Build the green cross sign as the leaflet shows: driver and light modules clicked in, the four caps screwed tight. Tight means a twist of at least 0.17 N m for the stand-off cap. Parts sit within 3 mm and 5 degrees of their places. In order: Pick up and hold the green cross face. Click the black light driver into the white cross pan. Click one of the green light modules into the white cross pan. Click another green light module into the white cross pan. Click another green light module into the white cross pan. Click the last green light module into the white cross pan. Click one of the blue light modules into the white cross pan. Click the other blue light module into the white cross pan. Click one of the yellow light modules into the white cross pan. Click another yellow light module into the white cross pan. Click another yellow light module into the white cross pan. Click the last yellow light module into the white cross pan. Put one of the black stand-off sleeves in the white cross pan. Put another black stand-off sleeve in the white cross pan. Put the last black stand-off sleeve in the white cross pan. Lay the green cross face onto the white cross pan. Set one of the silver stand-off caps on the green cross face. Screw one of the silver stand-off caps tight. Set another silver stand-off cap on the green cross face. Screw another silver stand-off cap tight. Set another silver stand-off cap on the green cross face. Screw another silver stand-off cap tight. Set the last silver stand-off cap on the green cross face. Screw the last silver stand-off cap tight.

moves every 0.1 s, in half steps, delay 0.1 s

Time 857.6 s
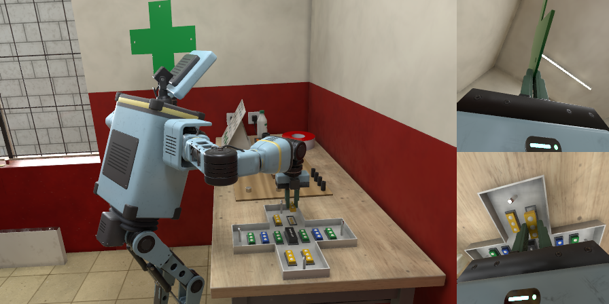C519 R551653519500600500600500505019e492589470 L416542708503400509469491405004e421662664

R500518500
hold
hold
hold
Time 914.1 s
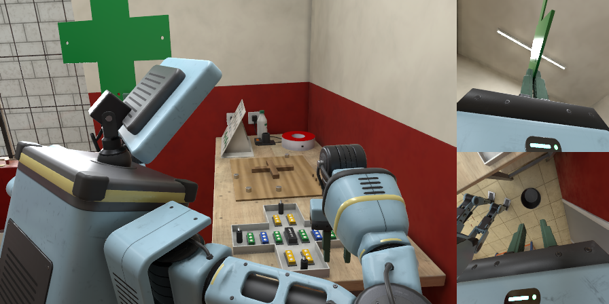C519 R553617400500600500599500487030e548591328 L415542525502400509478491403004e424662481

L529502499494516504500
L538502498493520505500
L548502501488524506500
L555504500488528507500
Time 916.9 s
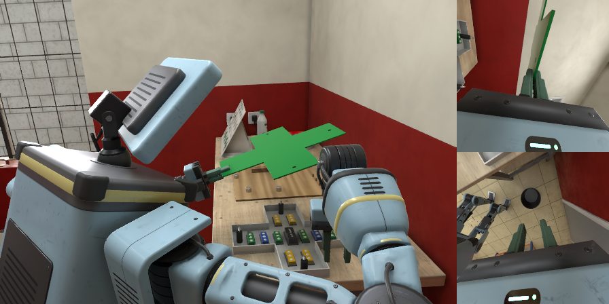C519 R553617400500600500599500487030e548591328 L499604488597477510478403498004e386656511

L513604477499506521500e478516485
L510600483499504517500e478520481
L508586488501502512500e480520477
L506576492500500509500e479520474
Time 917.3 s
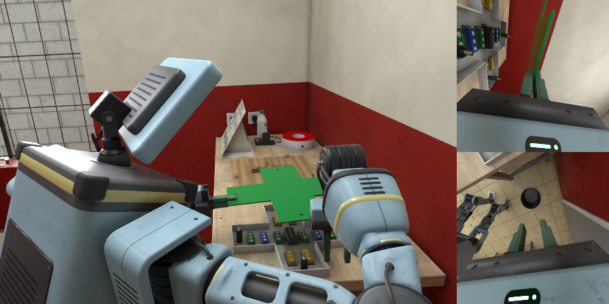C519 R553617400500600500599500487030e548591328 L502627483600496506496400500004e381658508

L503558495500500504500e480518477
L501542498e482516478
L499528502501500498500e486514482
L500514500500500496500e491510487
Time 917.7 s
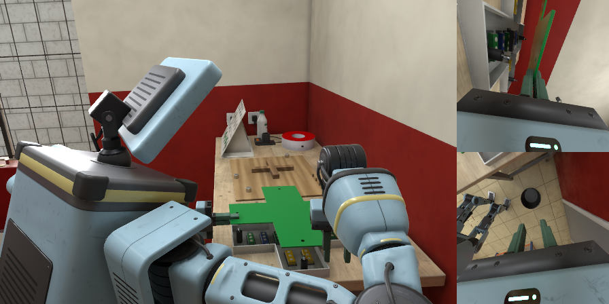C519 R553617400500600500599500487030e548591328 L503640482600502506502400500004e378660505

L500504500e494508490
Le496508489
L500496500501500494500
L500494500502500492500
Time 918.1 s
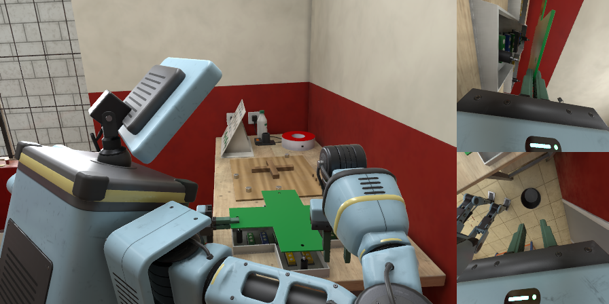C519 R553617400500600500599500487030e548591328 L503641482600502506502400501004e378661505

hold
hold
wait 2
L500494500
hold
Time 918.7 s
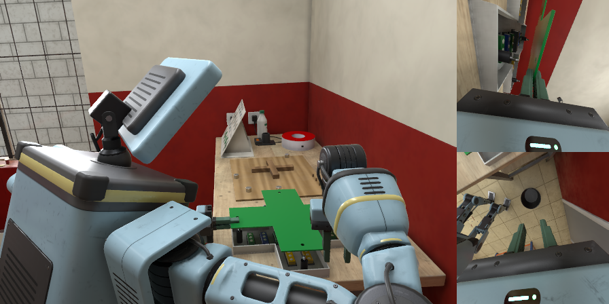C519 R553617400500600500599500487030e548591328 L503641482600501506501400501004e378661505

L500494500
hold
hold
L502508492502500492500
L505520485
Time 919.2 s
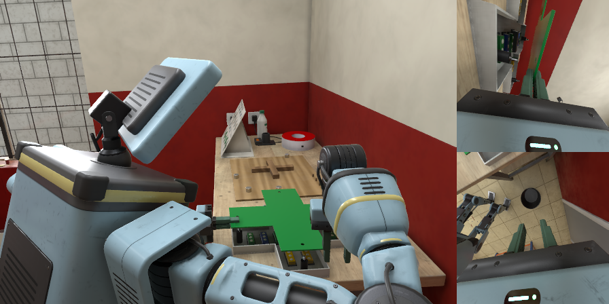C519 R553617400500600500599500487030e548591328 L503642482600500506500400500004e378662503

L504522487
L503510495
L501502498502502496500
hold
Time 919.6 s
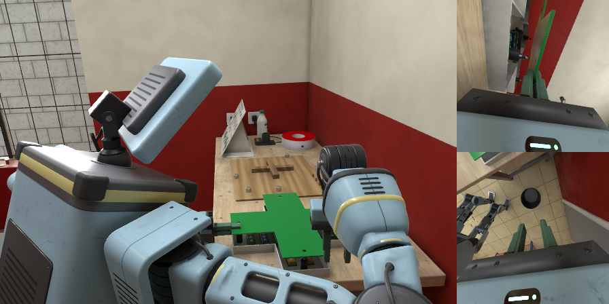C519 R553617400500600500599500487030e548591328 L504645480600500505500400500004e377664500

hold
hold
L501496503
L500500504499500497500
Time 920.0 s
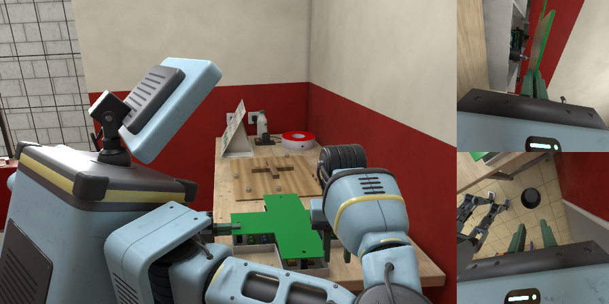C519 R553617400500600500599500487030e548591328 L504646480600500505500400500004e377664501

L501500503501498498500
L502498501
L501498498502498496500
L502498496
